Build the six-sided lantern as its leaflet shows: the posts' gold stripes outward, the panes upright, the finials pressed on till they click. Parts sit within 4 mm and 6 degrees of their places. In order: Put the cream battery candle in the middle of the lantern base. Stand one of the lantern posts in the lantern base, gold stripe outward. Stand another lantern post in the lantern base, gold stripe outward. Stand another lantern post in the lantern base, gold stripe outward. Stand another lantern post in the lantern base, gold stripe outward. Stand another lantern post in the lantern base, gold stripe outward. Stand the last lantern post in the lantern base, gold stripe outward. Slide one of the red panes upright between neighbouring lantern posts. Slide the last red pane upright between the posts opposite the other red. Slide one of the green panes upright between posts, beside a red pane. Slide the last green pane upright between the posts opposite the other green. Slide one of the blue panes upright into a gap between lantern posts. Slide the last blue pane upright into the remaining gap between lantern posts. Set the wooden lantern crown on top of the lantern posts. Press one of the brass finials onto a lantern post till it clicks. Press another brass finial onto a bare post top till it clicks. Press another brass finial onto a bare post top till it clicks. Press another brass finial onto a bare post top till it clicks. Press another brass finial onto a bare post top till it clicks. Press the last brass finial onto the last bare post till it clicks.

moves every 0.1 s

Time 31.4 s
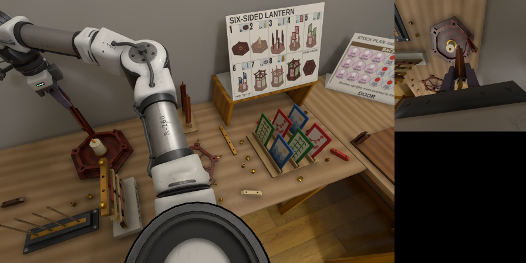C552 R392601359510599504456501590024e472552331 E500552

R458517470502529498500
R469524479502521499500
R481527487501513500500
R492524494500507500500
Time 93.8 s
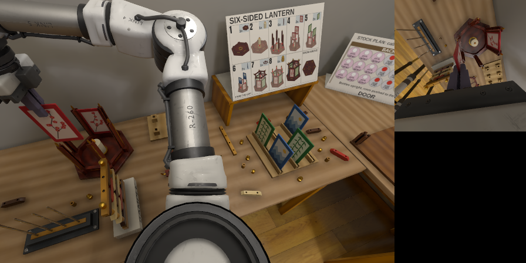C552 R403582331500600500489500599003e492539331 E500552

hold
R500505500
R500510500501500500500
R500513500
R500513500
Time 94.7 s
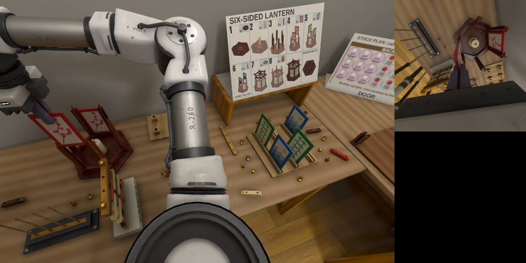C552 R403589331500600501489499599003e493542332 E500552

hold
R500509500
R500519500
R500529500
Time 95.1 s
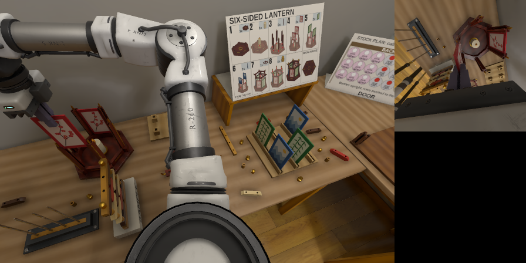C552 R403593331500600501489499599003e493544333 E500552

R500533500
R501535500
R500535500
R500536500
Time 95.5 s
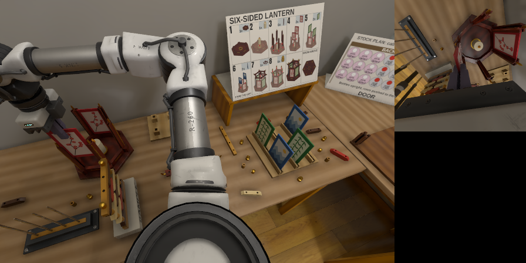C552 R403607331500600501489499599003e493550335 E500552

R500536500
R500533500
R500530500
R500523500
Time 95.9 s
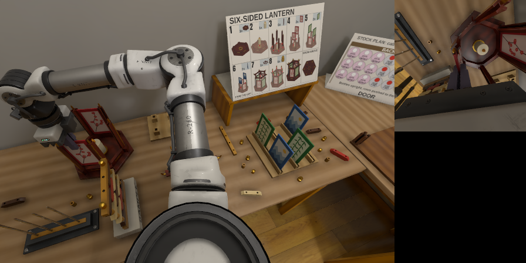C552 R403622331500600501489499599003e493557336 E500552

R500516500
hold
R500502500
R500501500
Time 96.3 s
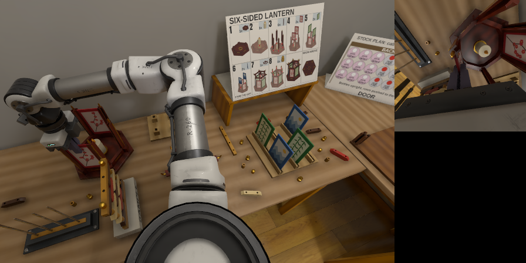C552 R403626331500600501489499599003e493559337 E500552

hold
R500501500500500500527
hold
hold
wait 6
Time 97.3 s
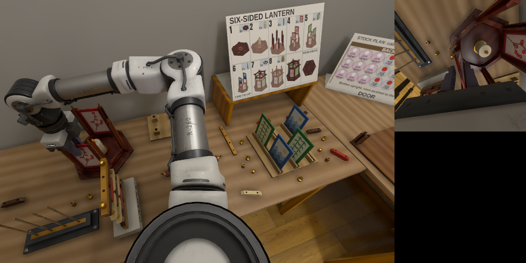C552 R403626331500600501489499599029e493559337 E500552

hold
R500498500
R500488500
R501475501
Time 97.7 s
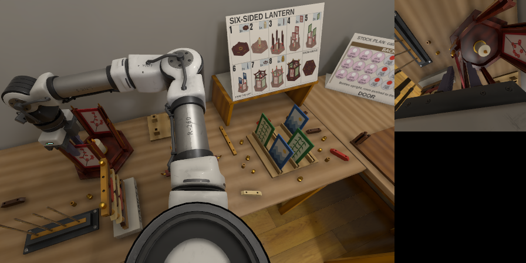C552 R403623331500600501489499599030e493558336 E500552

R509460501500502500500
R521453502500504500500
R541464503499508500500
R557481504499512500500
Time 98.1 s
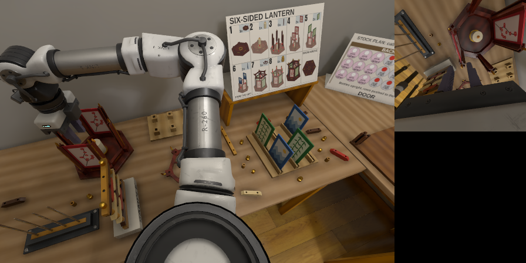C552 R416607332499600501497499600030e503549335 E500552

R565494505499513500500
R567499505500513499500e565500487
R567502505500514499500
R567503505499514500500
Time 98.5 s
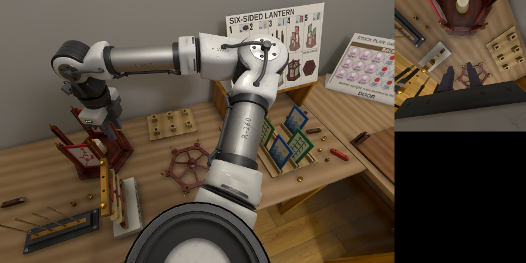C552 R443606334499600501517499599030e530548329 E500552

R567503505499514500500
R568503504499514499500
R567502504500514499500
R567502505500514499500
